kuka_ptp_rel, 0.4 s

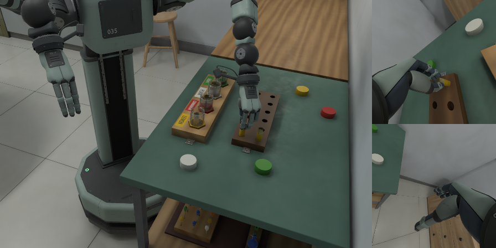R joints 152 51 46 117 62 -4 -29, 492 -264 231, 0 0 -100, 100 0 0, 81, tips 13 -10 103, 18 89 104, 3 90 105, -11 90 102. L joints 125 29 29 95 18 -1 -43, 594 192 70, 0 0 -100, -94 35 0, 11, tips 13 -26 105, 20 -49 106, 5 -49 106, -9 -34 55. Torso joints 668. Base. Camera 1187 -352 667, -68 40 -61, 48 87 3

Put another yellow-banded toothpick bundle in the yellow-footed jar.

R: PTP_REL {A1 0.11, A2 0.11, A3 0.00, A4 0.14, A5 0.06, A6 0.02, A7 0.02}
L: PTP_REL {A1 3.53, A2 0.11, A3 0.18, A4 1.17, A5 1.71, A6 -1.98, A7 0.97}
L: GRIP(0.0)
L: SET_thumb({thumb_x -0.1, thumb_y -2.7, thumb_z -1.1})
L: SET_index({index_x 0.2, index_y -1.0, index_z -0.7})
L: SET_middle({middle_x 0.0, middle_y 0.1, middle_z -1.0})
L: SET_ring({ring_x 0.0, ring_y -0.2, ring_z -2.0})
